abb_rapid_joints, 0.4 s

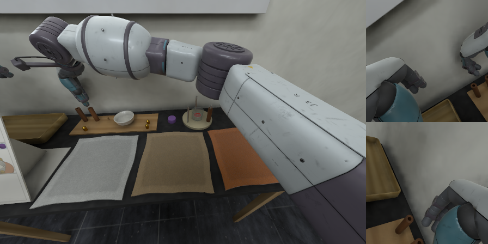R joints 130 -5 -84 74 68 -69 43, 755 384 129, 0 -1 -100, 76 65 -1, 35, tips 22 30 153, 30 85 154, 5 85 154. L joints 80 68 0 105 71 -102 15, 658 558 260, 0 0 -100, -100 0 0, 119, tips 21 13 152, 30 -130 154, 6 -130 154. Torso joints 276. Base. Head -5 42. Camera 262 -7 411, 74 -7 -67, -9 -100 0
T_ROB_R: MoveAbsJ [130.3,-5.4,-83.6,74.5,68.0,-69.1,42.6], vmax, fine, tool0;
T_ROB_R: g_MoveTo 34.6;
T_ROB_R: Set_thumb [21.5,30.3,152.8];
T_ROB_R: Set_index [29.7,85.2,154.4];
T_ROB_R: Set_middle [5.3,85.4,154.3];
T_ROB_L: MoveAbsJ [80.2,68.4,-0.4,105.4,70.7,-101.9,14.7], vmax, fine, tool0;
T_ROB_L: g_MoveTo 119.0;
T_ROB_L: Set_thumb [21.4,13.5,151.9];
T_ROB_L: Set_index [29.9,-129.6,153.6];
T_ROB_L: Set_middle [5.8,-130.1,154.5];
Set_torso [275.8];
Set_base [0.0,0.0,0.0];
Set_head [-5.0,42.0];

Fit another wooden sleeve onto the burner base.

T_ROB_R: MoveAbsJ [129.2,-4.9,-86.0,75.3,67.0,-66.6,44.1], vmax, fine, tool0;
T_ROB_R: g_MoveTo 34.8;
T_ROB_R: Set_thumb [21.7,30.4,152.8];
T_ROB_R: Set_middle [5.4,85.9,154.3];
T_ROB_L: MoveAbsJ [80.0,68.4,-0.2,105.4,70.7,-101.8,14.7], vmax, fine, tool0;
